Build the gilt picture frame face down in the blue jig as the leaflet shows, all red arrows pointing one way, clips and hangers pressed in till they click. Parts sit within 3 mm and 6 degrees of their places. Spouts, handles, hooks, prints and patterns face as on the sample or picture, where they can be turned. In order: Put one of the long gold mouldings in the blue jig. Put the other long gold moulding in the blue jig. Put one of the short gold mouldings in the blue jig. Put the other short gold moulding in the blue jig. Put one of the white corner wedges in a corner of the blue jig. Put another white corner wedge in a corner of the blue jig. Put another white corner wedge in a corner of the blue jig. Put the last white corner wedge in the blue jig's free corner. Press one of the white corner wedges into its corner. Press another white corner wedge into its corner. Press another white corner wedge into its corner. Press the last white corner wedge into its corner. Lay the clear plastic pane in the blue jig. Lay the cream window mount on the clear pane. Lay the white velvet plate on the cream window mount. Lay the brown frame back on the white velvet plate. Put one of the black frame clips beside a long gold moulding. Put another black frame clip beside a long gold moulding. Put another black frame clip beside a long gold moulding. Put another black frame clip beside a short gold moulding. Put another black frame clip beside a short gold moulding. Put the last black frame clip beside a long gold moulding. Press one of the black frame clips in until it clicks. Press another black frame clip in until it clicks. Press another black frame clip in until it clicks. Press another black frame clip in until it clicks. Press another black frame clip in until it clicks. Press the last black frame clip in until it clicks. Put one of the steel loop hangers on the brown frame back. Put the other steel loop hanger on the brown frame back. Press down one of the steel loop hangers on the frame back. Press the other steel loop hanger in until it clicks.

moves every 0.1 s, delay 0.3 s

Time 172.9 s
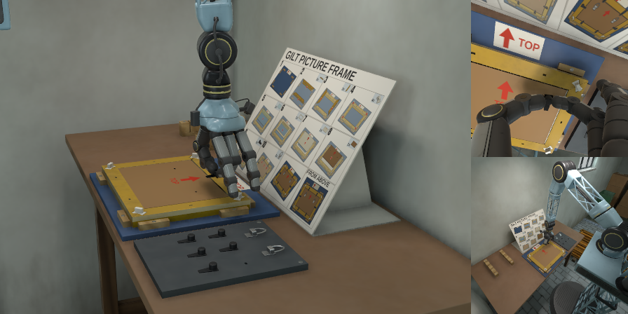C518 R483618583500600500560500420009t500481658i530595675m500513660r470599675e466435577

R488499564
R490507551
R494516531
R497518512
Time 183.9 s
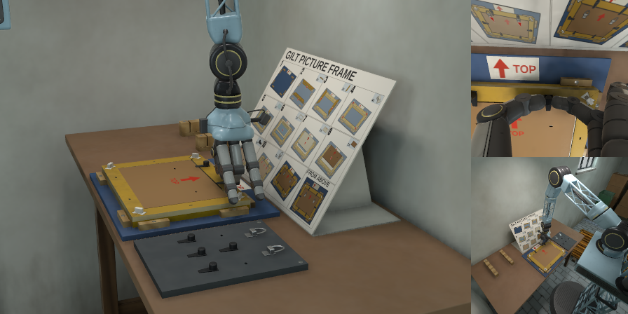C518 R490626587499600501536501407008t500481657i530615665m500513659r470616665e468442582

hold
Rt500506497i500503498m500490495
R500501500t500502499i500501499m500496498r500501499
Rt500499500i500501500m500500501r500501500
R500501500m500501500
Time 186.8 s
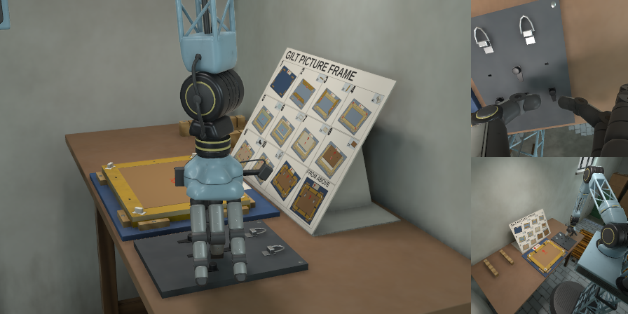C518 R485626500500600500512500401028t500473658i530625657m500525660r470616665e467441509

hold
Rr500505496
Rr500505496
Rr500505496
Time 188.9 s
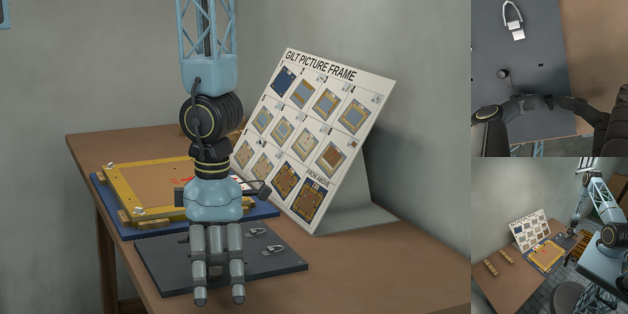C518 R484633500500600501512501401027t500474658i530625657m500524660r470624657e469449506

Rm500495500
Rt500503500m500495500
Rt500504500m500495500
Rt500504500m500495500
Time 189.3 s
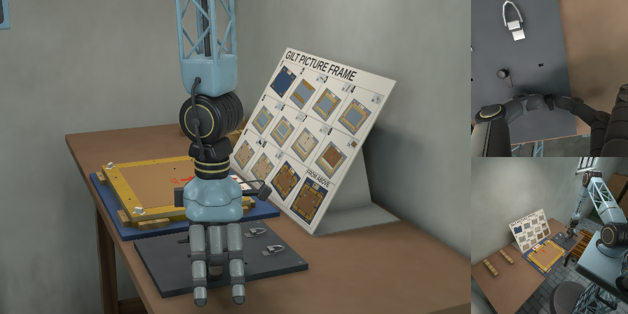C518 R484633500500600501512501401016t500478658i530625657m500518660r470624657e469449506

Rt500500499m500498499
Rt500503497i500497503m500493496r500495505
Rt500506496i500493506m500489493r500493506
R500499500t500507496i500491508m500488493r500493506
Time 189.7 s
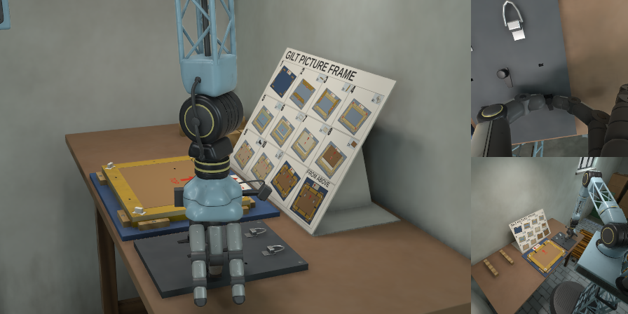C518 R484633500500600501512501401011t500481658i530625657m500514661r470624657e469449506

R500491501t500508496i500492506m500487493r500492506
R499483501500499500500i500492506m500488494r500492506
R495479506500494500500i500494505r500492506
R490481513500487500500t500508497r500492505
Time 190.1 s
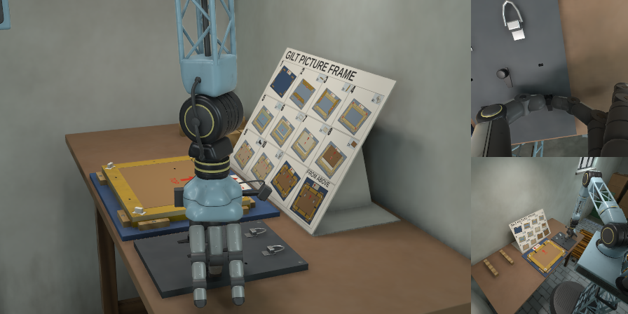C518 R484633500499600501512501401009t500481657i530618663m500513659r470618663e469449506

R483486525500475500500i500499500r500492505
R476490535500464500500i500498501r500493504
R471493543500457500500i500495503m500487493r500493504
R470494545500454500500i500494503
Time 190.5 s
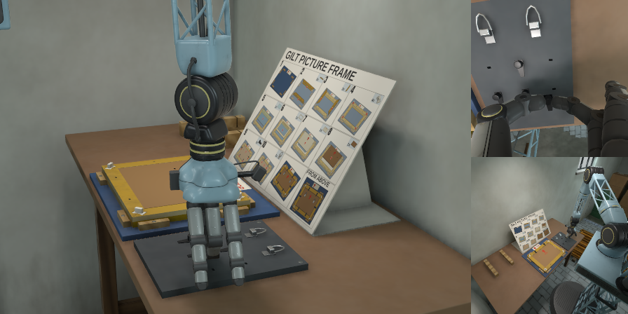C518 R482625503500600500524500403008t500482657i530608670m500513659r470608670e467442508

R469495545500453500500
R470495544500454500500i500496502r500497501e509496556
R472495542500455500500i500495502e508498563
R473496540500455501500i500495502r500497501e505500564
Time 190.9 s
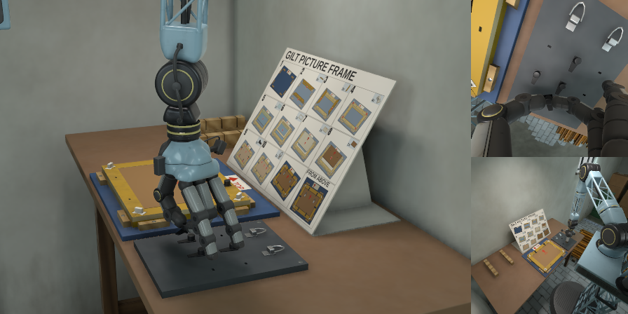C518 R470622520500600500576500435008t500482657i530603673m500513660r470600674e468437519

R474496537500456501500i500496502r500496501e502501564
R476496535500457500500i500497501r500497501e499501560
R477496534500458500500e496502558
R478497532500458500500e494503555
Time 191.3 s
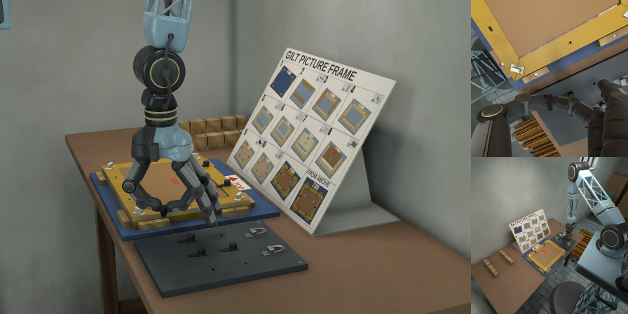C518 R458620537500600501600500495008t500482657i530597675m500513660r470597675e471436543

R479497530500458500500e491503555
R480497528500458500500e488504558
R481497527500457500500e484506563
R483497526500456500500e480507565
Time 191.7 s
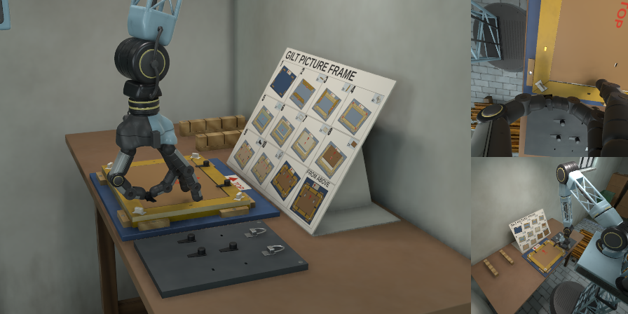C518 R449619550500600501585500553008t500482657i530594676m500513660r470595676e469437567

R484498524499456500500e475510565
R486499521500457499500e473512563
R488503517500461500500e475516556
R492510511500473500500e484521540
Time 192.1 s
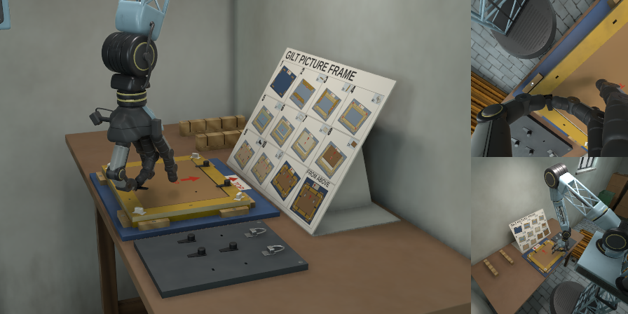C518 R441617561499600501538499593008t500482657i530594676m500513660r470594676e463439592

R497514507500486500500e492522525
R499510502500495500500e498514511
Re499505503
R499500500500500499500e500501500
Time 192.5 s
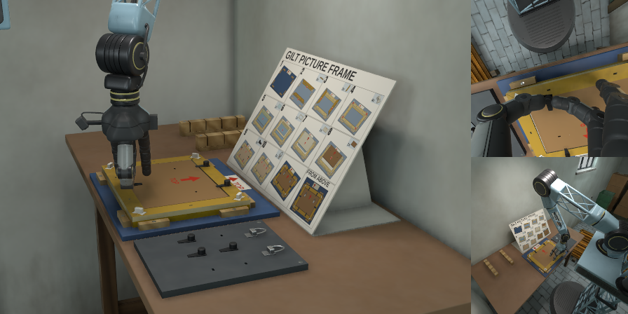C518 R437620567499600501491499600008t500482657i530594676m500513660r470594676e453446614

R500500500
hold
Ri500508496r500508496
Ri500509496r500509496
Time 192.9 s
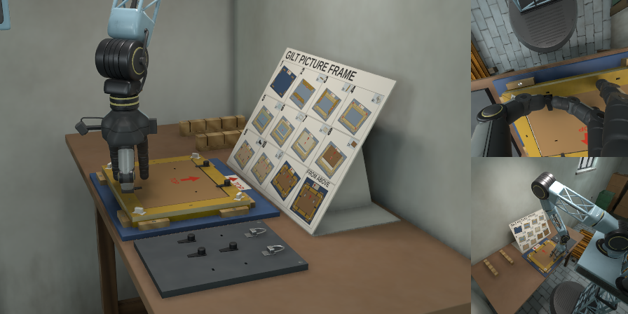C518 R437621567500600501488499599008t500482657i530594676m500513660r470594676e453449617

Ri500509496r500509496
Ri500508495r500508495
Ri500508495r500508495
Ri500508495r500508495
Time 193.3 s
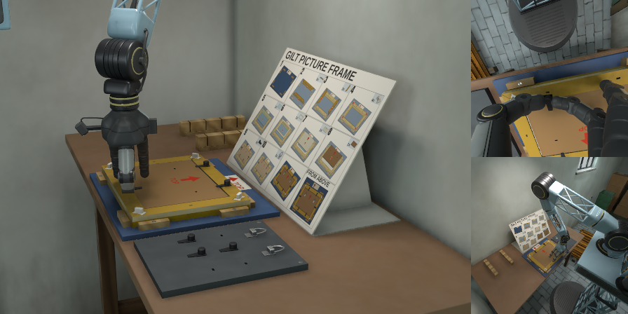C518 R437622567500600501488499599008t500482657i530602673m500513660r470602673e453449617

Ri500508495r500508495
Ri500508494r500508494
hold
hold
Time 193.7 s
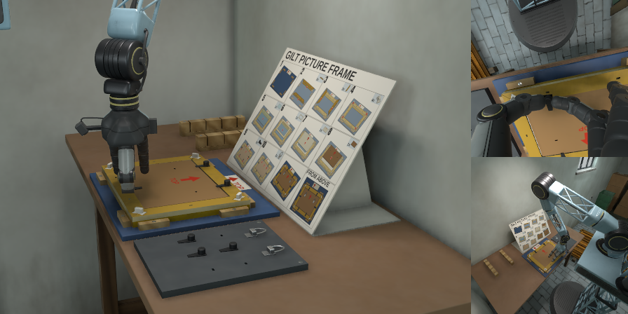C518 R437622567500600501488499599008t500482657i530611667m500513660r470611667e453449617

R500506499499496500500
R500511498499493500500
R500512499
R500509499
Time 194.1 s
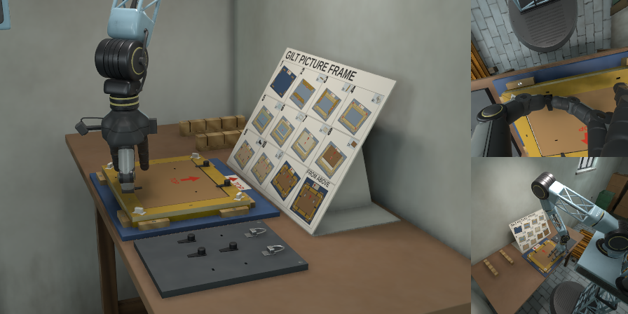C518 R437622567500600501488499599008t500482657i530618662m500513660r470618662e453449617

R499505499
R500502500
hold
hold
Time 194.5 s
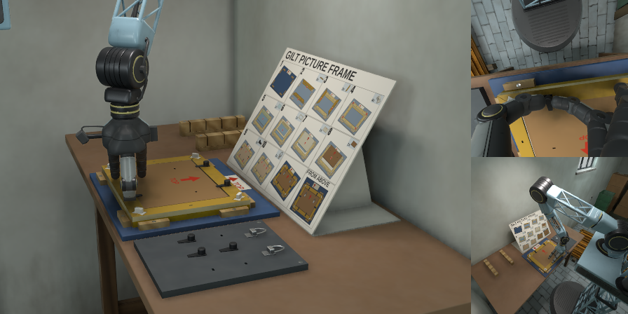C518 R437626566500600500482500598008t500482657i530618662m500513660r470618662e453455620

Rt500506498i500503497m500490495r500504497
R500501500t500502499i500501499m500496498r500501499
Rt500499500i500499501m500500501r500499501
Rm500501500
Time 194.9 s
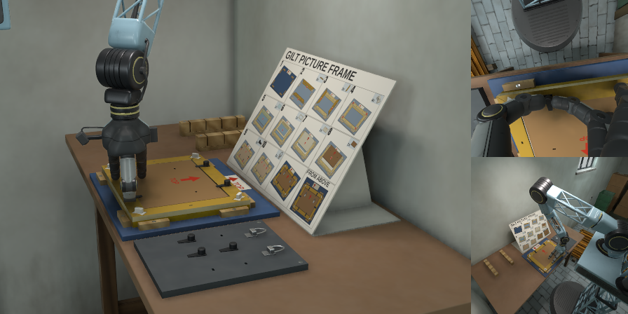C518 R437626567500600500482500598008t500482657i530618662m500513660r470618662e453456620

Rt500499500i500499501r500499501
Rm500501499
Rt500497499m500503499
R500499500t500492501i500502498m500509500r500502498
R501490498t500490500i500504497m500510500r500504497
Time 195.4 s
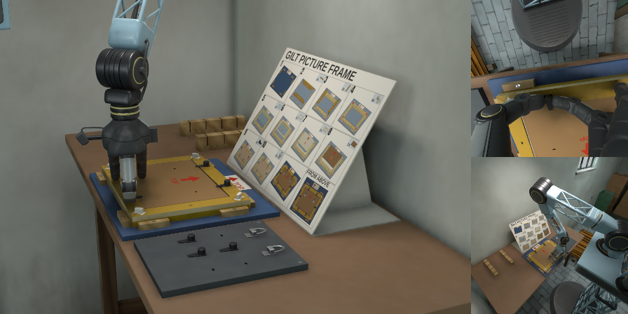C518 R437626567500600500482500598012t500480658i530618662m500515660r470618662e453456620

R504480494500499500500t500495500i500505496m500507500r500505496
R516482479500497500500t500499500i500504497
R529491463500496500500r500502498
R538499452500495500500i500502499
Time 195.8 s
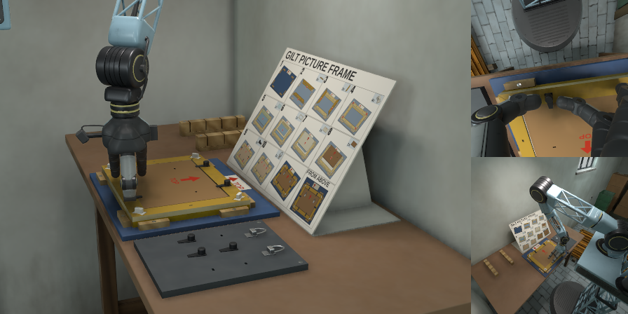C518 R437624566500600500482500598027t500473658i530621660m500523660r470622660e452454620

R540502448500495500500e528501450
R539503448500494500500e525503451
R539503449499494500500
R540503449499494500500
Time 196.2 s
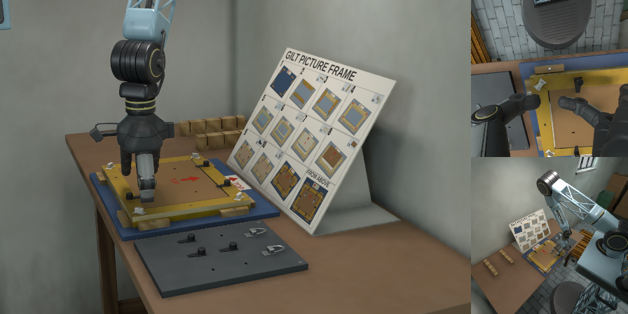C518 R449621551500600500476500597029t500473658i530625657m500525660r470624657e460448606

R540503449499495500500
R538503451500495500500e514505457
R535505455500495499500
R525510468500496499500
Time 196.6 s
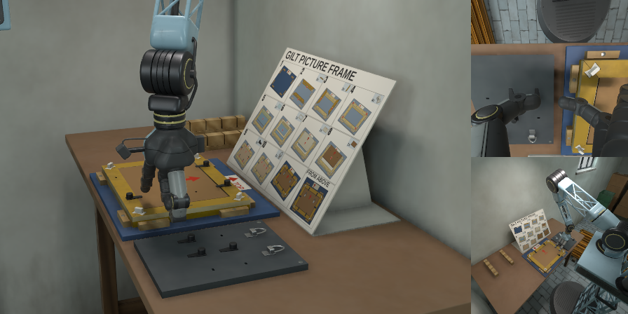C518 R465622531499600500468500595029t500473658i530625657m500525660r470624657e469449585

R514514483
R505511494
hold
hold
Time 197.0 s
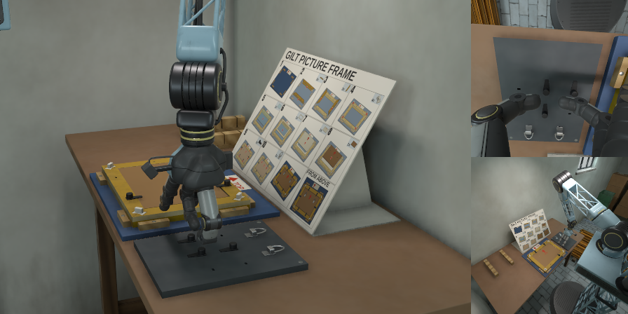C518 R478625515499600501462499593029t500473658i530625657m500525660r470624657e475453570

hold
R500506501499501500500
R499513501499502500500
R499516501
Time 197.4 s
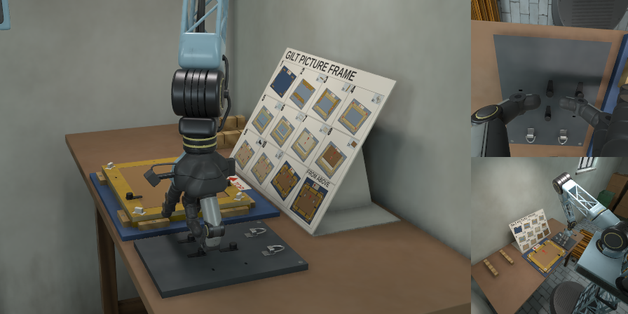C518 R478627514500600500462500593029t500473658i530625657m500525660r470624657e476456569

R500513500
R500507500
hold
Rm500500501
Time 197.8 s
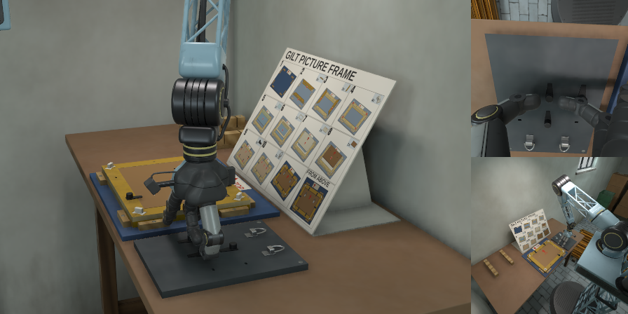C518 R478632514500600499464501593029t500473658i530625657m500525660r470624657e476460569

hold
Rt500502500m500500501
Rt500505500m500496500
hold
Rt500504500m500495500
Rt500503500m500495500
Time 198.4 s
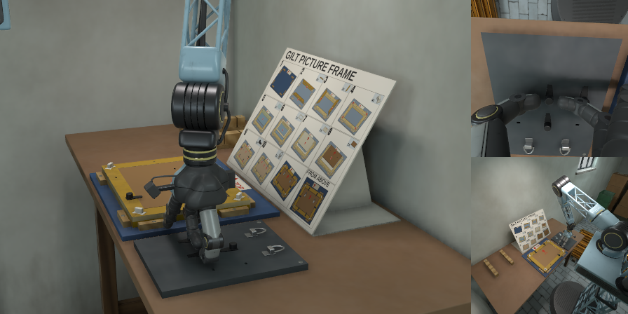C518 R478633514500600500464500593027t500473658i530625657m500524660r470624657e477461569

Rt500503500m500496500
Rt500503500m500495500
Rt500504500m500495500
Rt500504500
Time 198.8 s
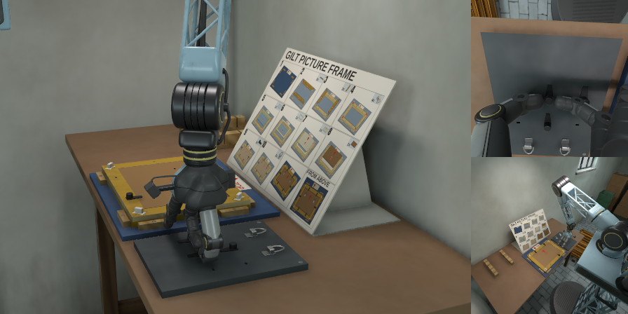C518 R478633514500600499464500593017t500478658i530625657m500519660r470624657e477461569

Rt500501499m500498499
Rt500503497i500497503m500493496r500496504
Rt500506495i500493506m500488493r500493506
R500499500t500507496i500492507m500488493r500493506
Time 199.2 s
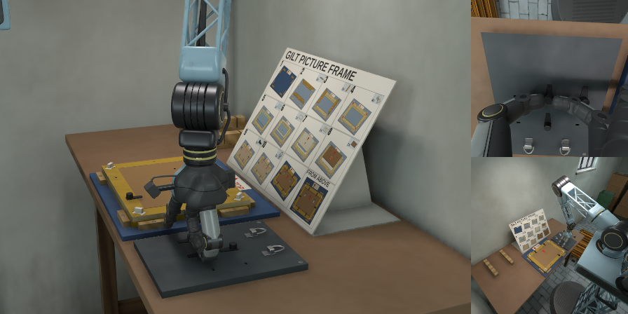C518 R478633514500600499464501593010t500481659i530625657m500515660r470624657e477461569

R500491500t500508496i500492506m500488494r500492506
R500480500500501500500i500492506r500492506
R499470504500505500500i500492506r500492506
R497467510500511500500i500492505r500492505e489462499
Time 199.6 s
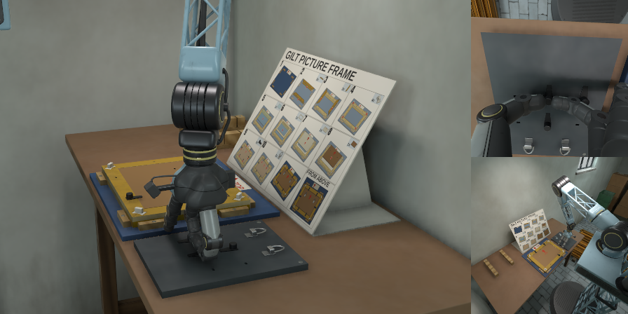C518 R478633514500600499464501593009t500481657i530618663m500513659r470618663e477461569

R496476521500524500500m500487494r500492505e490462487
R495488530500536500500r500492505e491469488
R493496536500543501500i500494503r500492504e493480497
R493498540500544501500i500493504e493485503
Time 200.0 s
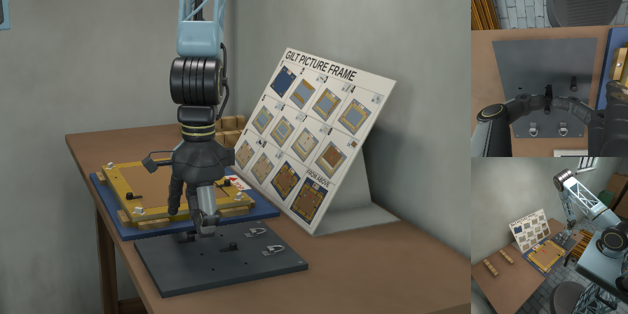C518 R478621517500600499474501597008t500482657i530608670m500513659r470608670e474450569

R493498543500545501500e494485501
R492499546501546500500i500495502r500496502e495486496
R492499548501547500500e495487496
R490500549501546500500i500497501r500496501e496490500
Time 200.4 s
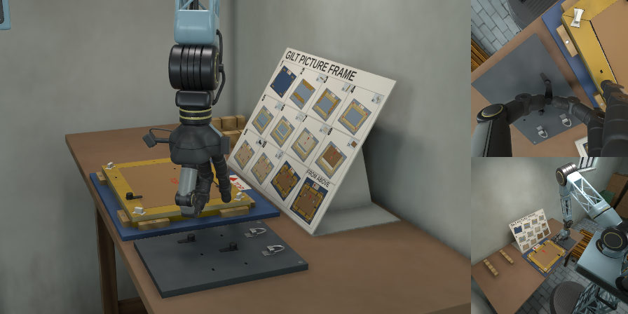C518 R475619532499600498534502594008t500482657i530601674m500513660r470599674e471440567

R492501545500539500500i500497501e497495505
R494506532501527501500e500503509
R497509518501515501500e502508509
R499507506501506500500e502507503
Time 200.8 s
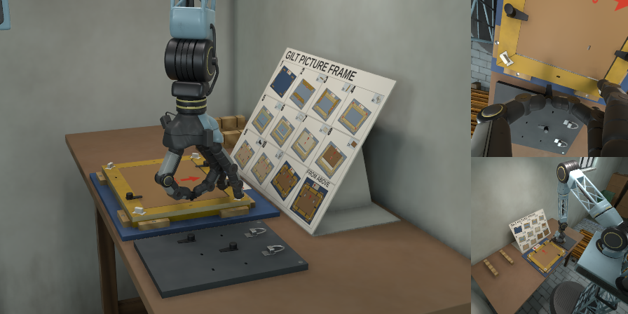C518 R472619551499600499584501554008t500482657i530596675m500513660r470594676e468435568

hold
hold
hold
Ri500509496m500487493r500507497
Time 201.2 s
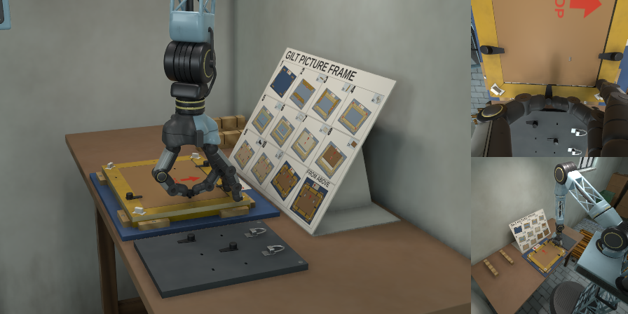C518 R470622558498600500593502536008t500482657i530594676m500513660r470594676e468437571

Rr500509496
R500500500i500509496r500509496
Ri500508495r500508495
Ri500508495r500508495
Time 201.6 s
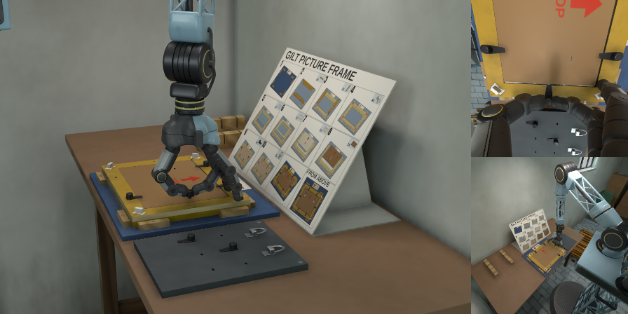C518 R470622558498600500593501537008t500482657i530599674m500513660r470597674e468437571

Ri500508495r500508495
Ri500508495r500508495
Ri500508494r500508494
hold
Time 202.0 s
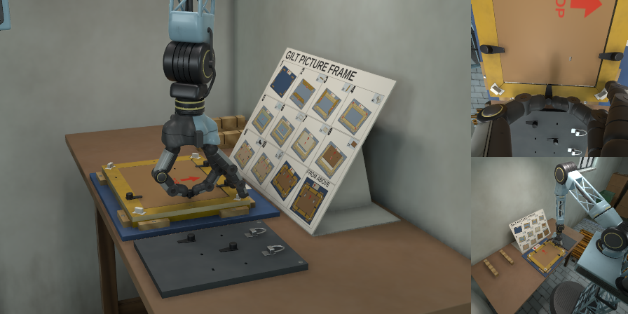C518 R470622558498600500593501537008t500482657i530609669m500513660r470608669e468437571

hold
R501505501499501500500
R502511501
R501512501
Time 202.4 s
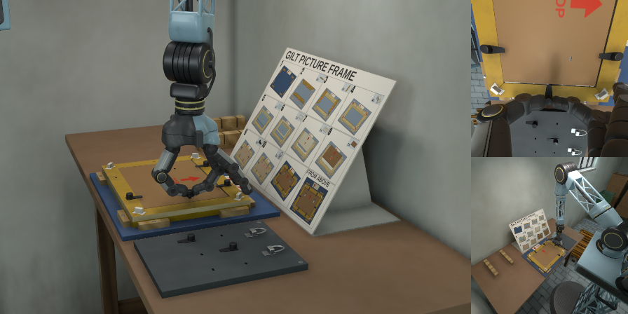C518 R470622558498600500593501537008t500482657i530618663m500513660r470616663e468437571

R500509500
R500504500
hold
hold
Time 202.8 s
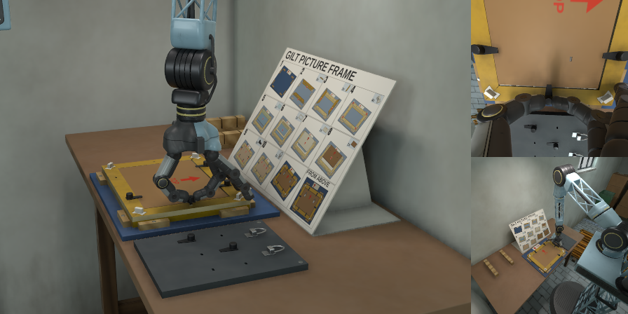C518 R471625558498600499593502536008t500482657i530618662m500513660r470617662e469441573

hold
hold
hold
R500501500t500504498i500503498m500493497r500501499
Rt500501500i500501500m500499500r500501500
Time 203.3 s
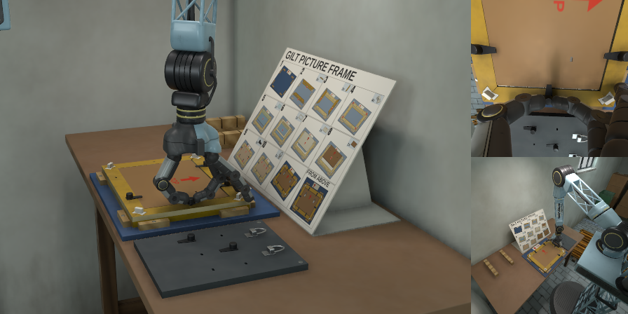C518 R471626558498600499593502536008t500482657i530618662m500513660r470617662e470442574

R500501500t500499500i500499501m500501500r500500501
Rr500499501
Rt500499499i500499500m500500499
Rt500499499m500501499
Rt500495500m500505499r500501499
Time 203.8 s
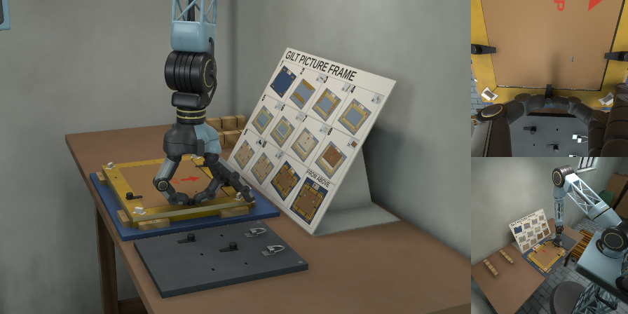C518 R471626558498600499593502536011t500480658i530619662m500515661r470618662e470442574

R500498500t500490502i500503498m500511500r500504497
R501489499500501500500t500492500i500504497m500509500r500506496
R502481497500504500500t500497500i500504497m500505501
R507483487500515500500r500503497
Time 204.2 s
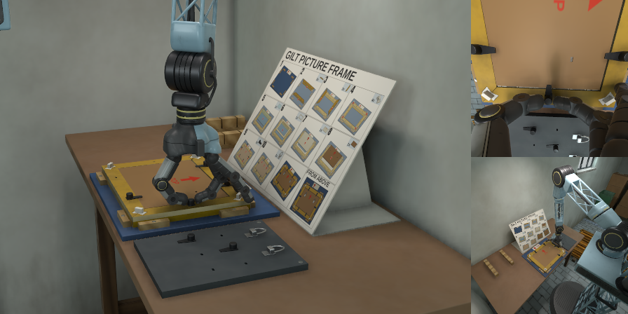C518 R471626558498600499593502536017t500477657i530619661m500518659r470617662e470442574

R512491475500527500500i500502498
R518498466500537500500t500501500i500501499r500502499
R521502463501542500500
R521503462501544499500
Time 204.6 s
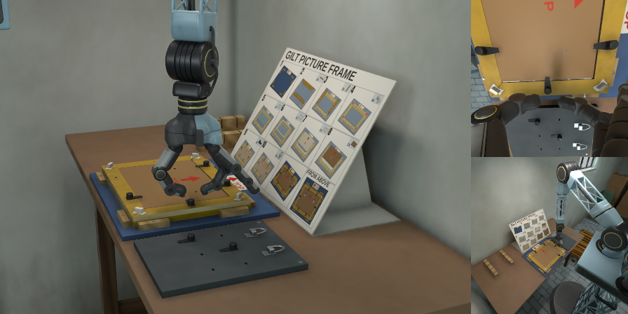C518 R473621555499600499597502523029t500472658i530624658m500525660r470623658e469436567

R521503461500544499500
R521503462500544499500
R522504462500543499500
R520504463500541499500e497509462
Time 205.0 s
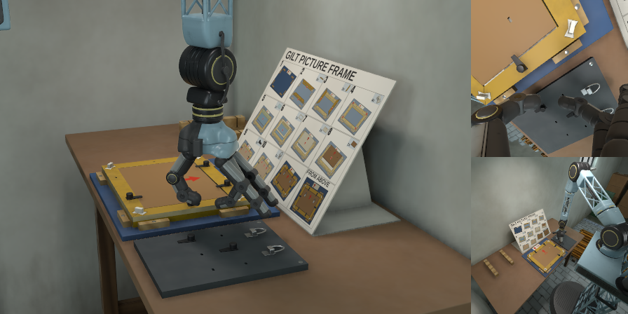C518 R481621540499600500593501464029t500473658i530624657m500525660r470625657e471436541

R518505466500538500500
R513509475500528500500
R509513486500516499500
R504512495499507499500
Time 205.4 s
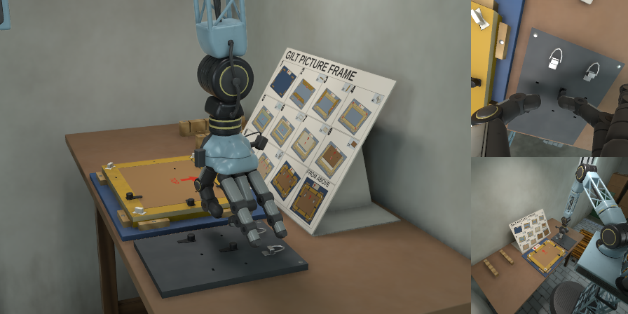C518 R490623525499600500556501417028t500473658i530624657m500525660r470625657e470439524

hold
hold
hold
hold
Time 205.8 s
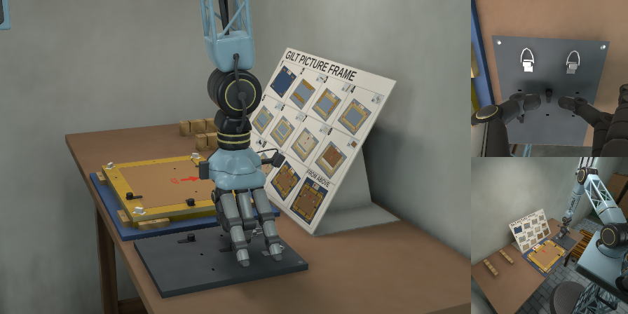C518 R493627520499600500536500407028t500473658i530624657m500525660r470625657e470444518

hold
R500507500500499500500
R500513500501498500500
R500516501
